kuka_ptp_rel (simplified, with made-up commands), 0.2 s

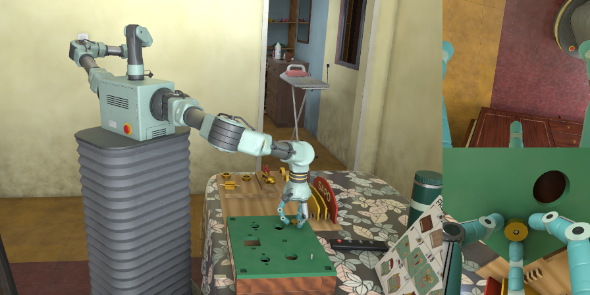R joints 89 113 -109 96 -116 83 72, 172 -665 94, 0 0 -100, 36 93 0, 34, tips 0 -25 147, 22 13 147, -22 13 147. L joints -5 115 5 104 -97 102 -107, 361 502 338, 0 0 -100, 0 -100 0, 142, tips 0 82 147, 71 -41 147, -71 -41 147. Torso joints 371. Base. Camera -886 -1298 737, 70 65 -30, 68 -73 1

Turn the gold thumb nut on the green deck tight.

R: PTP_REL {A1 -2.97, A2 -0.25, A3 1.50, A4 0.37, A5 1.22, A6 -1.96, A7 -21.35}
L: PTP_REL {A1 0.06, A2 0.04, A3 -0.02, A4 -0.03, A5 0.03, A6 0.06, A7 -0.07}
